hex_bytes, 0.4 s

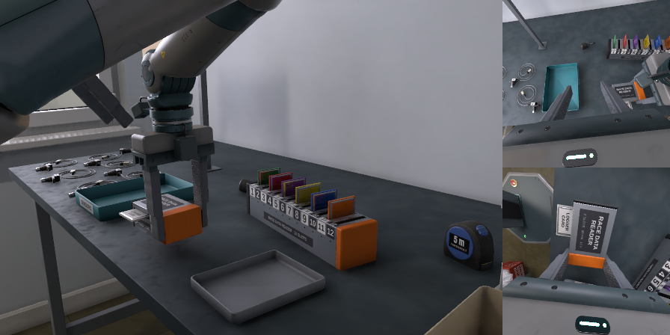R -129 276 718, 1 100 0, 76 0 65, 75. L -268 106 864, 47 79 40, 65 0 -76, 71. Camera 329, -1 24 97, 100 3 0

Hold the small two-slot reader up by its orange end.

835A5551780F8087FD7F2767B518C880080080071E
